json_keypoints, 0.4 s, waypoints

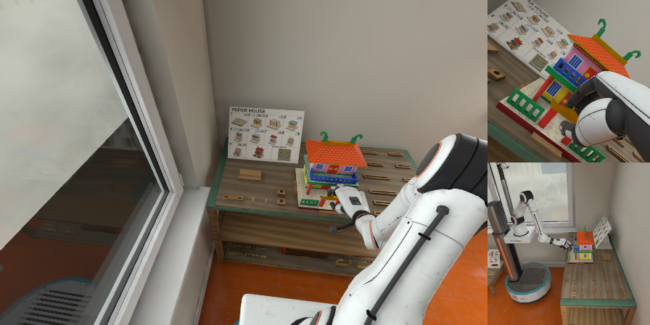R 604 -177 831, 45 2 -89, 89 9 45, 19, tips 23 64 174, 30 106 178, 6 102 178, -14 57 94, -30 55 85. Base. Camera 23 164 1615, 71 8 -70, 11 -99 0
{"arm": {"points": [550.4, -179.7, 938.0, 586.9, -178.9, 822.0, 621.7, -175.5, 839.5], "thumb": [22.9, 63.6, 174.2], "index": [29.9, 105.9, 178.0], "middle": [5.5, 102.1, 178.3], "ring": [-14.0, 57.0, 94.1], "little": [-30.4, 55.4, 85.0]}, "base": [0.0, 0.0, 0.000]}

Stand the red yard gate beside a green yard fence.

{"arm": {"points": [549.1, -178.9, 951.7, 586.9, -179.1, 836.2, 621.2, -175.5, 853.9], "thumb": [22.8, 64.0, 174.1], "index": [29.9, 106.4, 178.9], "middle": [5.5, 102.0, 178.3], "ring": [-14.2, 57.1, 93.6], "little": [-29.8, 55.4, 84.4]}, "base": [0.0, 0.1, 0.001]}
